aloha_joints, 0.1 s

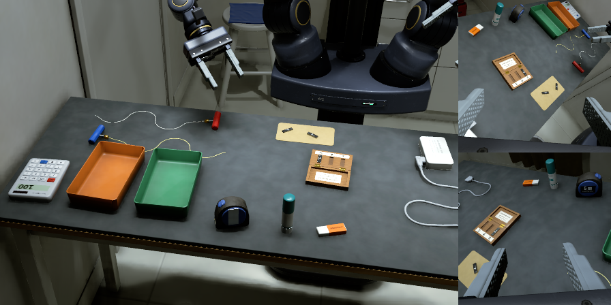R joints 29 6 -9 112 53 57 74, 439 -310 183, 59 60 -54, 61 -77 -19, 61. L joints 11 -6 0 108 38 68 115, 398 175 303, 33 -75 -57, -70 -60 38, 110. Torso joints 420. Camera 1650 -92 914, -78 -14 -61, -17 99 0
[0.196, -0.113, 0.004, 1.884, 0.656, 1.179, 2.011, 1.00, 0.504, 0.100, -0.161, 1.963, 0.927, 1.000, 1.292, 0.56, 0.420]

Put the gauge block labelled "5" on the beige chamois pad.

[0.196, -0.113, 0.004, 1.884, 0.657, 1.179, 2.011, 1.00, 0.415, 0.063, -0.095, 2.131, 1.054, 0.742, 1.312, 0.38, 0.420]
